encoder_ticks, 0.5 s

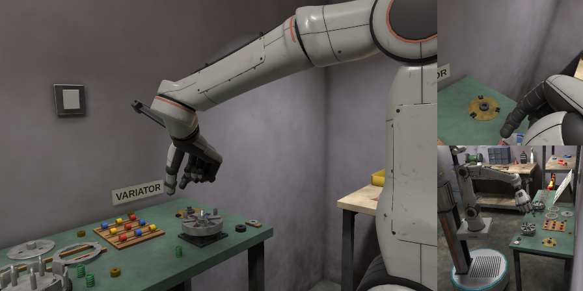R joints 6 -6 114 -65 64 97, 584 -184 151, 40 -5 -91, 0 -100 5, 11, tips 30 44 177, 30 91 178, 9 62 105, -14 56 94, -30 54 88. Torso joints 365. Camera 66 444 370, 53 -84 -14, -85 -53 -3
2112,1976,3343,1309,2781,3151,11,30,44,177,30,91,178,9,62,105,-14,56,94,-30,54,88,365

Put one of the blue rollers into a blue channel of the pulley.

2012,2199,3197,1263,2915,3358,12,30,44,177,29,91,178,8,61,106,-14,56,94,-29,54,88,365
